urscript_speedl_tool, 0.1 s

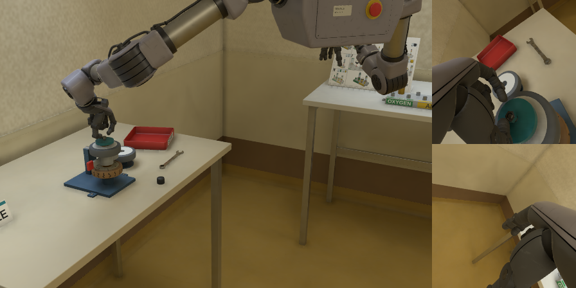R 447 412 1908, 0 100 0, -34 0 94, 96, tips 15 -12 123, 26 105 124, 5 106 125, -16 106 122, -40 102 103. L -360 569 1490, -1 100 0, -28 0 -96, 11, tips 11 -28 109, 22 -64 110, 5 -43 74, -11 -40 66, -27 -37 60. Base. Camera 737, 0 37 93, 100 0 0

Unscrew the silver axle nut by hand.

speedl(in_tool([0.000, 0.000, 0.000, 0.00, 0.00, 0.00]), a=5) # right
rq_move(0) # right
set_thumb([0.000, 0.000, 0.000]) # right
set_index([0.000, 0.000, 0.000]) # right
set_middle([0.000, 0.000, 0.000]) # right
set_ring([0.000, 0.000, 0.000]) # right
set_little([0.000, 0.000, 0.000]) # right
speedl(in_tool([0.029, 0.036, 0.002, 0.00, 0.00, 0.00]), a=5) # left
rq_move(229) # left
set_thumb([0.000, 0.000, 0.000]) # left
set_index([0.000, 0.000, 0.000]) # left
set_middle([0.000, 0.000, 0.000]) # left
set_ring([0.000, 0.000, 0.000]) # left
set_little([0.000, 0.000, 0.000]) # left
set_base([0.000, 0.000, 0.00])
